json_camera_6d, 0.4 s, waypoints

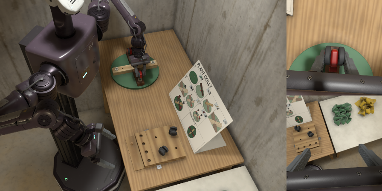R -117 202 1043, 62 48 61, 4 77 -64, 110. L -16 -131 1734, 6 83 56, -96 20 -19, 38. Base. Camera 1393, 3 -62 -79
{"right": {"position": [-0.117, 0.202, 1.043], "rotation": [0.780, -0.423, -0.461, 0.038, 0.768, -0.640], "gripper": 0.110}, "left": {"position": [-0.016, -0.131, 1.734], "rotation": [0.271, 0.522, -0.809, -0.961, 0.199, -0.193], "gripper": 0.038}, "base": [0.000, 0.000, 0.000]}

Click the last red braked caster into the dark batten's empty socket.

{"right": {"position": [-0.117, 0.201, 1.043], "rotation": [0.780, -0.423, -0.462, 0.038, 0.768, -0.640], "gripper": 0.110}, "left": {"position": [-0.017, -0.124, 1.742], "rotation": [0.271, 0.522, -0.809, -0.961, 0.199, -0.193], "gripper": 0.000}, "base": [0.000, 0.000, 0.000]}
